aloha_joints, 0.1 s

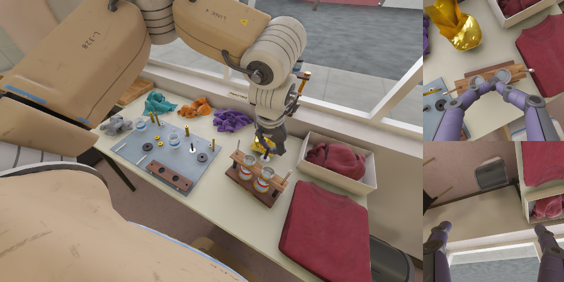R joints -26 133 37 103 -67 16 61, 460 -432 370, 40 -10 -91, 26 97 0, 126, tips 0 -74 146, 0 74 147. L joints 118 11 -110 102 -63 3 -108, 446 86 248, 31 -11 -94, -34 -94 0, 4, tips 0 10 145, 0 -11 146. Torso joints 438. Base. Head 36 48. Camera 91 44 627, 54 39 -74, 59 -81 0
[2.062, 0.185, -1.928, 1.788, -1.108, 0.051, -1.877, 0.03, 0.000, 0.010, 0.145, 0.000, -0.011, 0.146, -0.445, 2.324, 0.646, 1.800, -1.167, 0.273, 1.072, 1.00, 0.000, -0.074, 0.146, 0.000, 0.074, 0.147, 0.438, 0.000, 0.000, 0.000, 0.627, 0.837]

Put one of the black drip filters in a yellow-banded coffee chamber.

[1.979, 0.126, -1.950, 1.733, -1.056, -0.017, -1.930, 0.00, 0.000, -0.004, 0.138, 0.000, 0.013, 0.134, -0.444, 2.326, 0.647, 1.800, -1.169, 0.275, 1.072, 1.00, 0.000, -0.074, 0.146, 0.000, 0.074, 0.147, 0.437, 0.000, 0.000, 0.000, 0.626, 0.837]
